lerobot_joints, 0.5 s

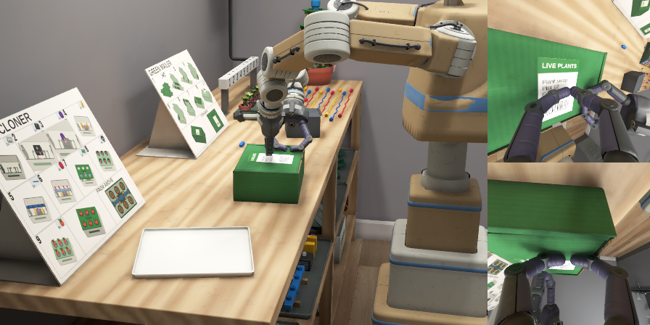R joints 99 4 -122 81 -20 19 -8, 415 69 877, -4 62 -78, -99 -11 -3, 6, tips 0 -13 128, 0 10 128. L joints 106 37 -121 100 -30 13 -96, 456 135 906, 15 -56 -82, 23 -78 58, 0, tips 0 9 144, 0 -4 144. Torso joints 475. Base. Camera 89 1856 1409, 23 -93 -29, -97 -24 0
{"right_j1.pos": 98.6, "right_j2.pos": 4.1, "right_j3.pos": -122.3, "right_j4.pos": 80.9, "right_j5.pos": -20.1, "right_j6.pos": 18.8, "right_j7.pos": -8.2, "right_grip.pos": 5, "right_thumb_x.pos": 0.0, "right_thumb_y.pos": -12.6, "right_thumb_z.pos": 127.6, "right_index_x.pos": 0.0, "right_index_y.pos": 9.9, "right_index_z.pos": 128.1, "left_j1.pos": 105.6, "left_j2.pos": 37.2, "left_j3.pos": -121.3, "left_j4.pos": 99.8, "left_j5.pos": -30.5, "left_j6.pos": 13.5, "left_j7.pos": -96.3, "left_grip.pos": 0, "left_thumb_x.pos": 0.0, "left_thumb_y.pos": 9.1, "left_thumb_z.pos": 144.4, "left_index_x.pos": 0.0, "left_index_y.pos": -3.9, "left_index_z.pos": 143.8, "t1.pos": 475.2, "forward.pos": 0.0, "left.pos": 0.0, "turn_left.pos": 0.0}

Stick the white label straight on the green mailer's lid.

{"right_j1.pos": 98.1, "right_j2.pos": 4.0, "right_j3.pos": -122.5, "right_j4.pos": 80.7, "right_j5.pos": -20.1, "right_j6.pos": 18.7, "right_j7.pos": -8.3, "right_grip.pos": 8, "right_thumb_x.pos": 0.0, "right_thumb_y.pos": -14.7, "right_thumb_z.pos": 129.7, "right_index_x.pos": 0.0, "right_index_y.pos": 12.9, "right_index_z.pos": 130.1, "left_j1.pos": 103.6, "left_j2.pos": 39.3, "left_j3.pos": -121.5, "left_j4.pos": 106.1, "left_j5.pos": -29.6, "left_j6.pos": 7.6, "left_j7.pos": -96.0, "left_grip.pos": 0, "left_thumb_x.pos": 0.0, "left_thumb_y.pos": 9.4, "left_thumb_z.pos": 144.1, "left_index_x.pos": 0.0, "left_index_y.pos": -5.4, "left_index_z.pos": 144.3, "t1.pos": 475.0, "forward.pos": 0.0, "left.pos": 0.0, "turn_left.pos": 0.0}
